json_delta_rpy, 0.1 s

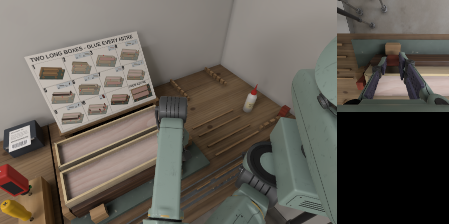R 497 -31 108, 0 -1 -100, 71 71 0, 29. Base. Camera 414 300 693, 19 -67 -71, -96 -27 -1

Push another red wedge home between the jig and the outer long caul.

{"arm": {"position": {"x": 0.0, "y": 0.0, "z": -1.9}, "grip": 0.13}}
